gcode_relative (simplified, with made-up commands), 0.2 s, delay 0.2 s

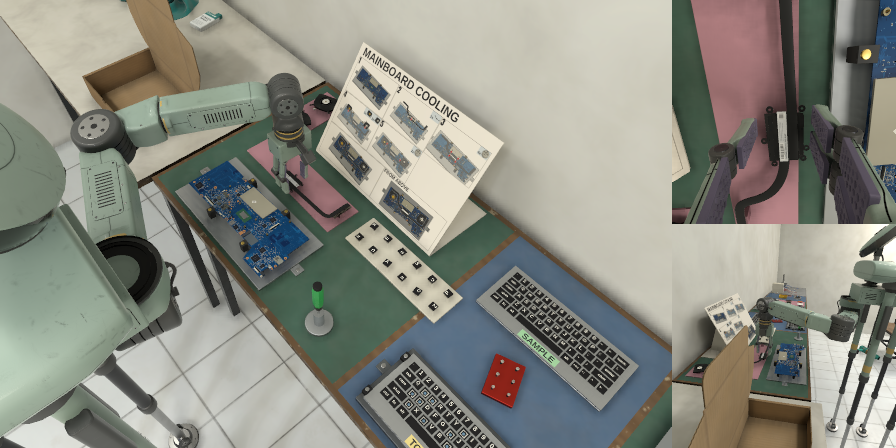R 672 195 51, 0 1 -100, -100 5 0, 50. Base. Camera 227 -493 974, 38 45 -81, 76 -65 0

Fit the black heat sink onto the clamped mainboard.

G91 G1 X-0.2 Y0.2 Z-2.2
